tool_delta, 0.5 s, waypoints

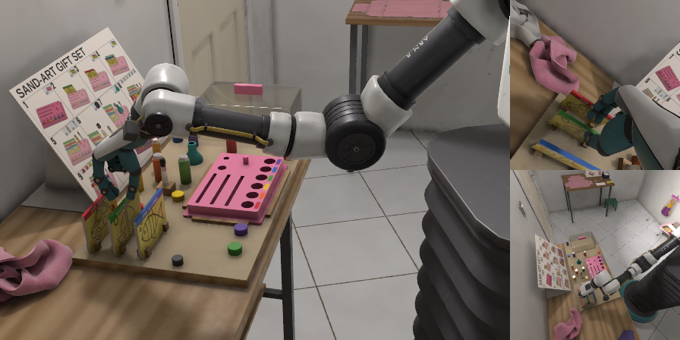R -270 581 998, 0 100 0, -97 0 26, 19, tips 15 30 124, 24 64 126, 6 64 125, -10 40 66, -22 39 59. Base. Camera 1541, -2 48 88, 100 5 0

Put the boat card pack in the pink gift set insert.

R500500518500500500485t500507500i500490500m500491500r500500500l500500500 B500500500
